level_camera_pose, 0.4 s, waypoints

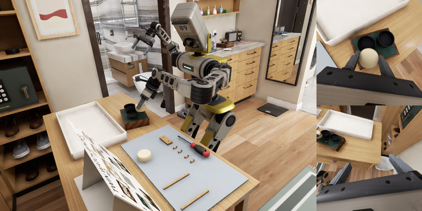R -159 252 1460, -63 68 -38, -72 -33 62, 110. L -139 467 1007, -57 81 14, 23 0 97, 54. Base. Camera 1408, -4 43 90, 100 8 0
R460563615437568462428467562110 L465617502443581514523500597054 B500500500

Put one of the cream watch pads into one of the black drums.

L448615518442581502503500600044 B500500501
